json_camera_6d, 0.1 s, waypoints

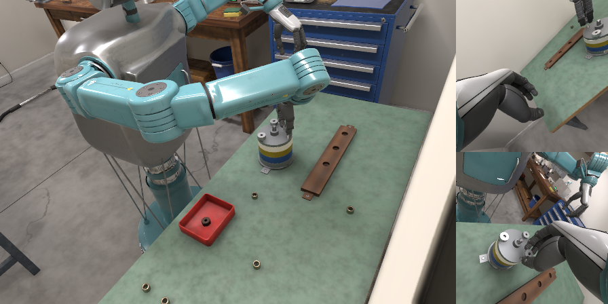R 149 -66 781, 14 74 65, -8 -65 76, 14, tips 16 33 124, 24 61 125, 6 62 125. L 193 -317 991, 14 75 65, -79 -32 53, 30, tips 15 -24 125, 23 -70 126, 6 -69 125. Base. Camera 606, -14 -75 -65
{"right": {"position": [0.149, -0.066, 0.781], "rotation": [-0.987, 0.160, 0.029, -0.084, -0.650, 0.755], "gripper": 0.014, "thumb": [0.016, 0.033, 0.124], "index": [0.024, 0.061, 0.125], "middle": [0.006, 0.062, 0.125]}, "left": {"position": [0.193, -0.317, 0.991], "rotation": [-0.600, 0.587, -0.544, -0.788, -0.317, 0.528], "gripper": 0.030, "thumb": [0.015, -0.024, 0.125], "index": [0.023, -0.070, 0.126], "middle": [0.006, -0.069, 0.125]}, "base": [0.000, 0.000, 0.000]}

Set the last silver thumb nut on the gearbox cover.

{"right": {"position": [0.149, -0.063, 0.783], "rotation": [-0.986, 0.166, 0.025, -0.090, -0.646, 0.758], "gripper": 0.000, "thumb": [0.017, 0.045, 0.120], "index": [0.023, 0.055, 0.123], "middle": [0.006, 0.057, 0.123]}, "left": {"position": [0.192, -0.317, 0.990], "rotation": [-0.611, 0.583, -0.535, -0.779, -0.321, 0.539], "gripper": 0.030, "thumb": [0.015, -0.024, 0.125], "index": [0.023, -0.070, 0.125], "middle": [0.006, -0.070, 0.125]}, "base": [0.000, 0.000, 0.000]}
